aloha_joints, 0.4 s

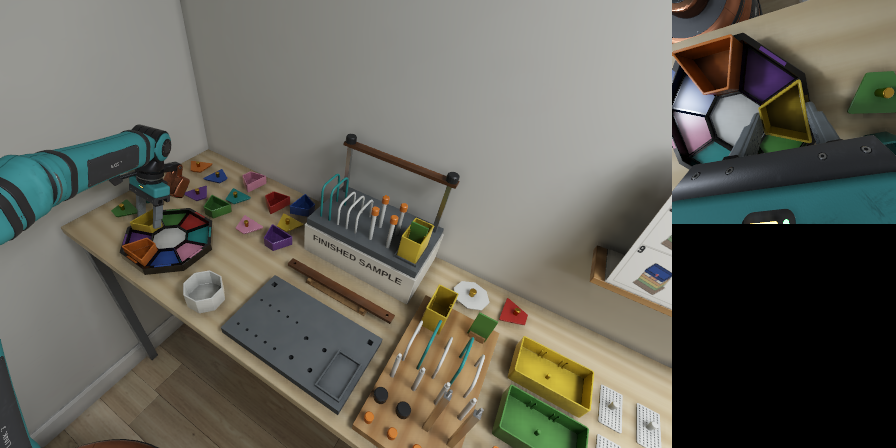R joints -3 16 94 9 87 27, 735 69 45, -28 13 -95, 43 90 0, 58. Base. Camera 45 -512 764, 73 5 -68, 13 -99 7
[-0.053, 0.273, 1.636, 0.150, 1.513, 0.471, 0.53, 0.000, 0.000, 0.000]

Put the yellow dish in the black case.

[-0.054, 0.273, 1.641, 0.148, 1.508, 0.471, 0.65, 0.000, 0.000, 0.000]
